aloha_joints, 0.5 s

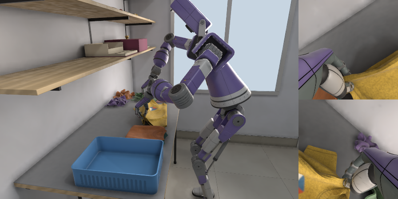R joints -45 137 27 113 38 -33 97, 473 -224 92, -14 -1 -99, 99 9 -14, 0, tips 17 48 121, 22 59 126, 3 54 124, -12 51 122. L joints 64 49 -66 120 28 -80 71, 442 155 76, -12 -2 -99, -99 -9 13, 0, tips 16 -42 122, 20 -57 125, 4 -56 124, -13 -53 122. Torso joints 453. Base. Camera 227 1278 569, 15 -94 -32, -99 -14 -3
[1.109, 0.856, -1.152, 2.088, 0.480, -1.399, 1.238, 0.00, 0.016, -0.042, 0.122, 0.020, -0.057, 0.125, 0.004, -0.056, 0.124, -0.013, -0.053, 0.122, -0.789, 2.386, 0.472, 1.978, 0.668, -0.584, 1.698, 0.00, 0.017, 0.048, 0.121, 0.022, 0.059, 0.126, 0.003, 0.054, 0.124, -0.012, 0.051, 0.122, 0.453, 0.000, 0.000, 0.000]

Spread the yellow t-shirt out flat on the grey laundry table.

[1.123, 0.866, -1.136, 2.110, 0.524, -1.429, 1.227, 0.00, 0.016, -0.052, 0.118, 0.021, -0.050, 0.122, 0.004, -0.054, 0.123, -0.013, -0.053, 0.122, -0.790, 2.386, 0.472, 1.978, 0.668, -0.584, 1.698, 0.00, 0.021, 0.077, 0.103, 0.019, 0.033, 0.114, 0.004, 0.044, 0.119, -0.012, 0.050, 0.122, 0.453, 0.000, 0.000, 0.000]
